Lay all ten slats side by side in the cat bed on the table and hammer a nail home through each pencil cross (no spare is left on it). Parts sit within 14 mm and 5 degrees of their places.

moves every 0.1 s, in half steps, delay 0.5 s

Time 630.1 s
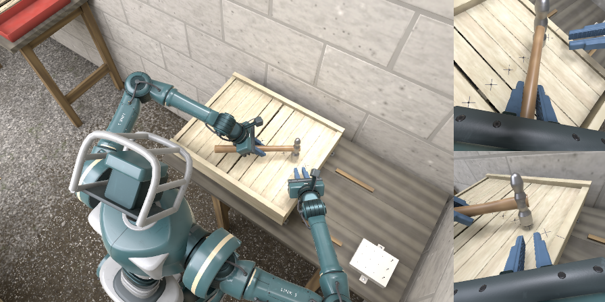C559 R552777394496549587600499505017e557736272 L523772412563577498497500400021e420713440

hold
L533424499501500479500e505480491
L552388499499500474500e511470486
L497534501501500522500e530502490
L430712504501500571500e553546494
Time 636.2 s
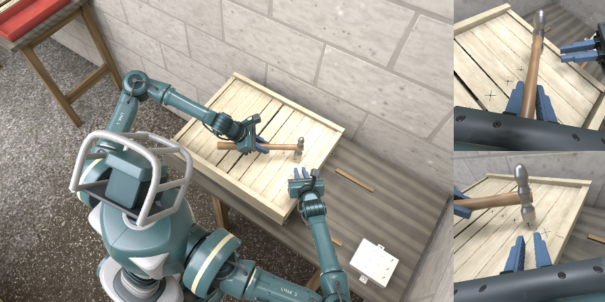C559 R553777394496549587600499505017e557736272 L526766412572569497497500400020e418710440

L515438498501500472500
L513458498499500471500
L512468500498500476500
L517448499499500478500
L539390498499502471500e495472492
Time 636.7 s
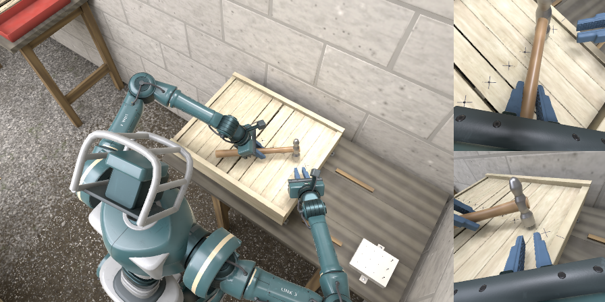C559 R553777394496549587600499505017e557737272 L522780412557582498497500400021e422712439

L547374500501500472500e500464488
L490530501501500522500e520494491
L426708502501500571500e547542496
L440664503499500551500
L493504500499500497500
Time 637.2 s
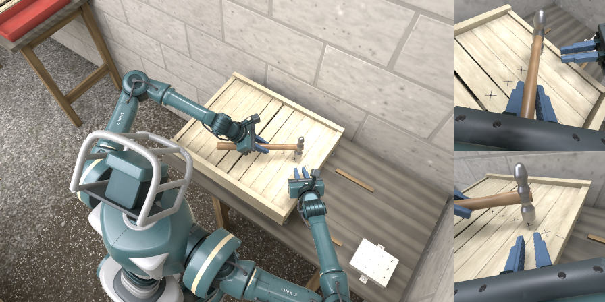C559 R553777394496549587600499505017e557737272 L526766412573568498497500400020e418710440

L514442497501500472500
L513460498500500469500
L513470498497502477500
L517446499499502478500
L539388498501500472500e492470493
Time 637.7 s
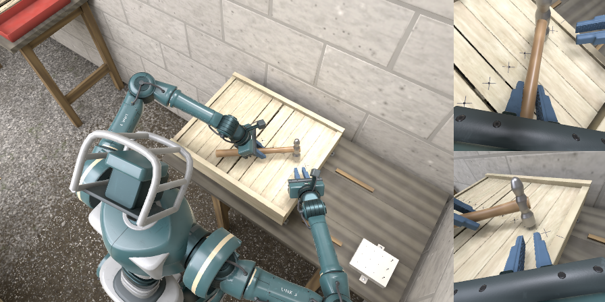C559 R553777394496549587600499505017e557736272 L522779412557582498497500400021e422712439

L548370499501500472500e502460485
L492530502501500522500e521492489
L425708504501500571500e544540496
L434672504500500547500
L489510498500500488500
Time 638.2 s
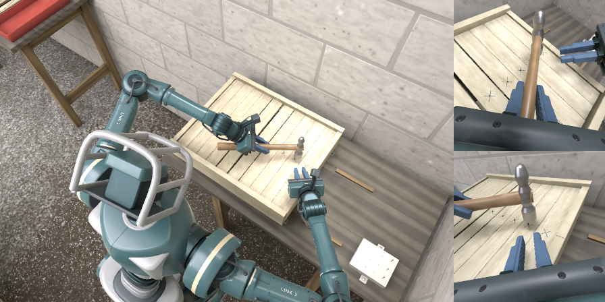C559 R553777394496549587600499505017e557736272 L526766412573568497497500400020e418710440

L516440496500500469500
L521444496499502474500
L512460500498502480500
L502464501499500486500
L496476500501500491500
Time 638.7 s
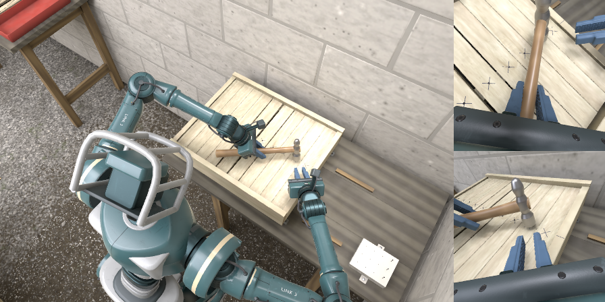C559 R553777394496549587600499505017e557736272 L521780412560580498497500400021e421712440

hold
hold
hold
L532420501499500483500e502472489
L548380501499500478500e508460484
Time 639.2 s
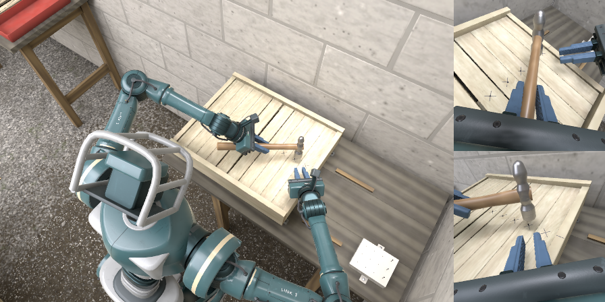C559 R552777394496549587600499505017e557736272 L524768412573569497497500400020e416711441

L495524501501498522500e526492488
L425710504502498574500e550542495
L437666504501500552500e533538499
L494504499499502497500e493502503
L514446497501500472500
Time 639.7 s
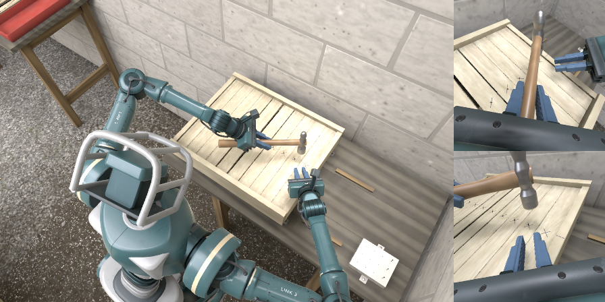C559 R553777394496549587600499505017e557736272 L530754412578562497496500400020e417706439

L514462499499500471500
L512470500498502476500
L517448499499502478500
L539386498499500471500e490472494
L548366499501500472500
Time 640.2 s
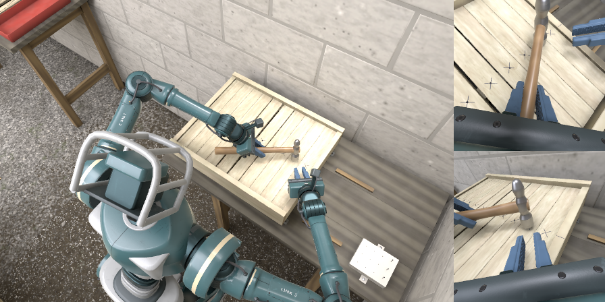C559 R552777394496548587600499505017e557737272 L522775412563578499497500400021e420710439

L493524500501500522500
L425706504501498571500e549542497
L437668504499500551500e533534499
L491510499499500497500
L514446497501500472500
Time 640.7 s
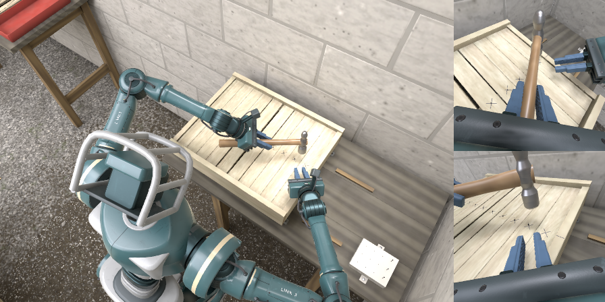C559 R553777394496549587600499505017e557737272 L530755412578563497497500400020e417706439

L513460498500500469500
L512468500498502476500
L517448499499502478500
L540386499499500471500e492472493
L549364500501500472500
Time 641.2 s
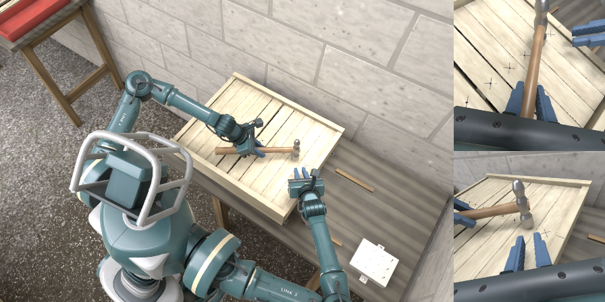C559 R552777394496549587600499505017e557736272 L522775412564577499497500400021e420710439

L493524500501500522500
L426706502501500571500e547540496
L437666504499500551500
L491510499500500496500
L513448498501500472500
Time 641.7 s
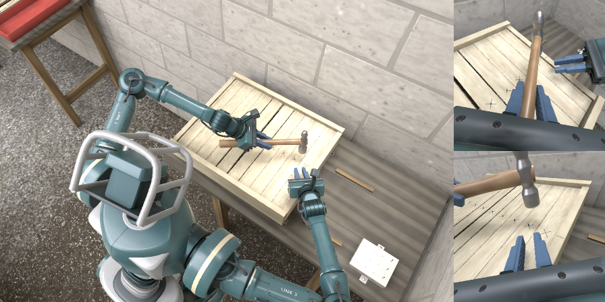C559 R553777394496549587600499505017e557736272 L530754412579562497497500400020e417705439

L514462499499500471500
L512470500500500477500
L517448499499500478500
L540384496499502471500e491470492
L550362498499502471500
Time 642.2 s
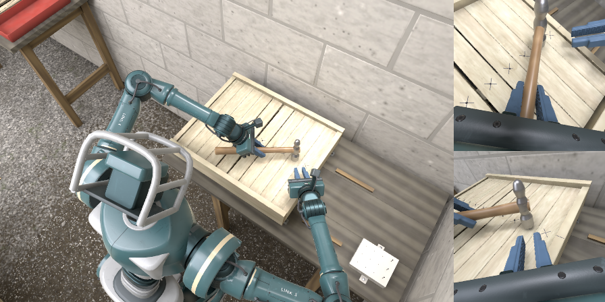C559 R552777394496548587600499505017e557737272 L522775412564576498497500400021e420710439

L493524500502500520500
L424708505501498571500e547536496
L434674504501498548500e529534502
L488516500500500488500e486506508
L514446497500502469500e474496508
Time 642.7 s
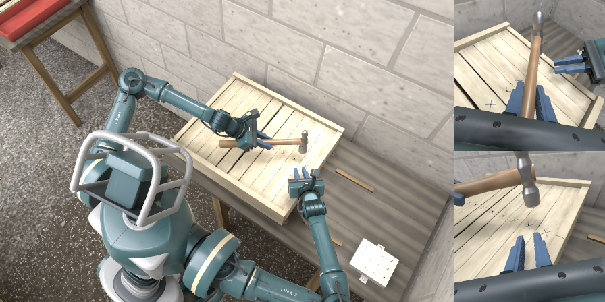C559 R553777394496549587600499505017e557737272 L530754412579561497496500400020e417705439

L520446498498502473500
L513458498498500480500
L500464500499500486500
L496478500501500491500
hold
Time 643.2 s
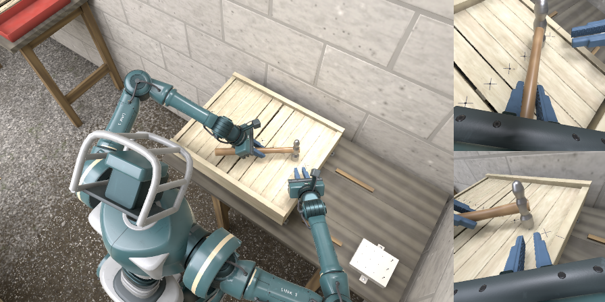C559 R552777394496549587600499505017e557736272 L522775412567574498497500400021e419709439

L500496500
hold
hold
hold
L533414499500500481500e502474489
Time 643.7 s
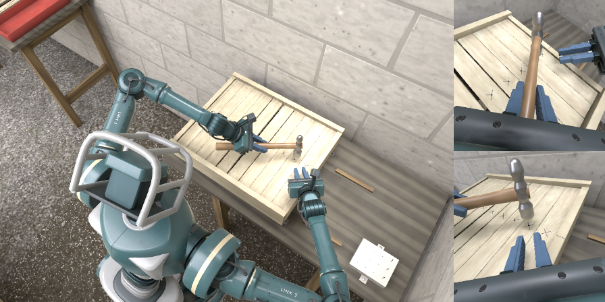C559 R553777394496549587600499505017e557737272 L523769412574568498497500400020e416709440

L553370497500500477500e510456480
L501516498501500522500e528484484
L428710503502500574500
L437670504499500551500
L492510498499500497500
L513448498501500472500
L513464501499500471500
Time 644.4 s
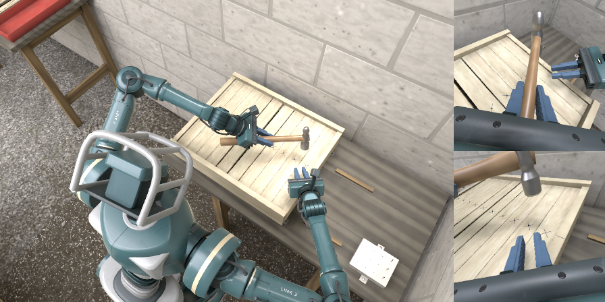C559 R553777394496548587600499505017e557736272 L530753412578562498497500400021e418704438

L512470500497500477500
L517448499501500479500e488488500
L540384496502502471500e489466491
L548362499499502471500
L492524502501500522500
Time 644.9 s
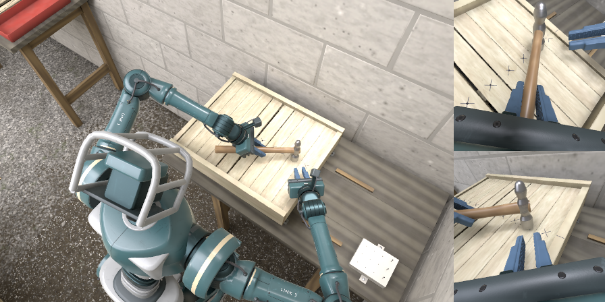C559 R552777394496548587600499505017e557736272 L522775412566575498497500400021e419709439

L427704505501498571500e550536495
L435674503499498548500
L488520500499500490500
L515444498500500469500
L519446500501502472500
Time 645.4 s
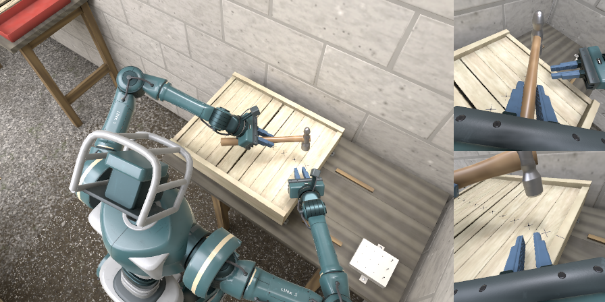C559 R552777394496549587600499505017e557736272 L530754412579562497496500400021e418704438

L511458513500502481500
L502464532500500484500
L497476547
L499490551
L500496535e492498502
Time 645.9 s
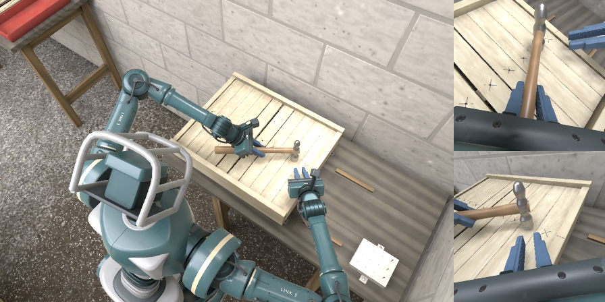C559 R552777394496549587600499505017e557736272 L522774412568573498497500400021e418708439

hold
L500494500500500496500
L500496500
R502500497
R519494476499508502500
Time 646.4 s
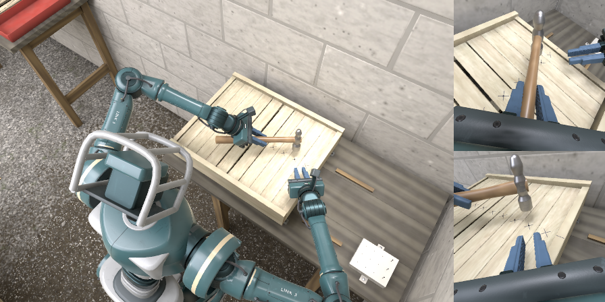C559 R553777394496549587600499505017e557736272 L523769422573568498497500400021e413708441

R539488451496516502500
R554486430495520504500
R563490419493524503500
R567500412493526503500
R566508411493528503500
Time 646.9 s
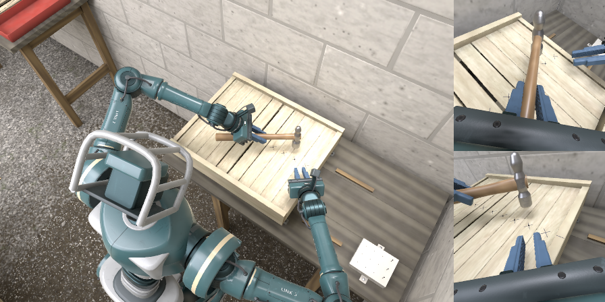C559 R553777394496549587600499505017e556736271 L523769422574568498497500400021e413708441

R566518411493530503500e457496443
R564524410491530504500e458502449
R564526410491528504500
R563526412493528503500
R562530414493528503500
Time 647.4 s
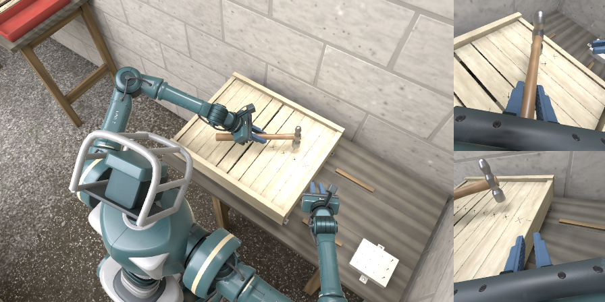C559 R568775374513553584599502484017e546733253 L523769422574568498497500400021e413708441

R563530412493528503500
R561528411492528502500e472500476
R562528409491528504500e475502480
R562528409493528503500
R562530409493528503500
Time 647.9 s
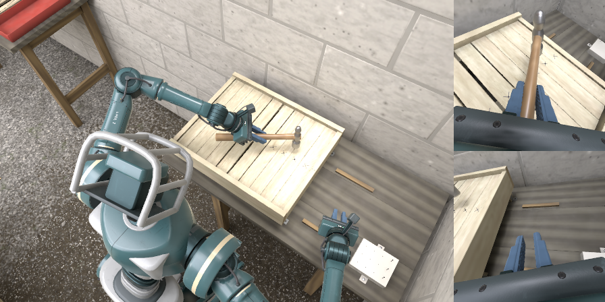C559 R585782350532559574591503458017e535732242 L523769422574568498497500400021e413708441

R561528411493528503500
R558528412491528504500
R551534421493524503500e502504501
R540540438495518501500e505508503
R525548463497510501500
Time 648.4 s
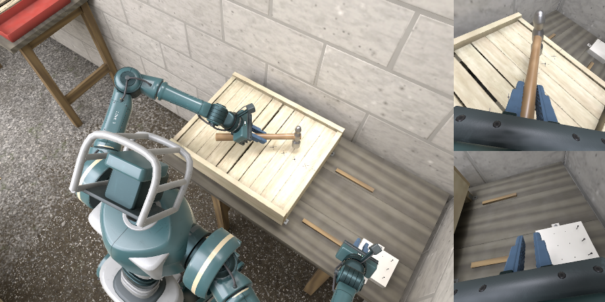C559 R601790326547565560577502437017e529731238 L523769422574568498497500400021e413708441

R511550486
R502534497
hold
hold
hold
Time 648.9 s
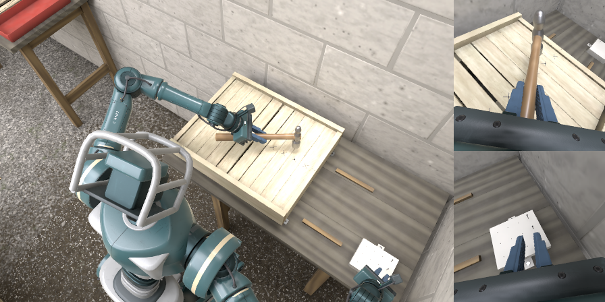C559 R614799306556569545563500422017e530731238 L523769422574568498497500400021e413708441

R508512507500502500500
R513522513
R510524511
R503518502
R500508500
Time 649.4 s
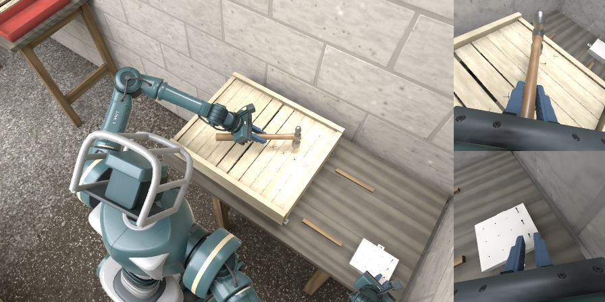C559 R615805305556569545562500422017e531732239 L523769422574568498497500400020e413708441

hold
hold
hold
R500500500500500500497
hold
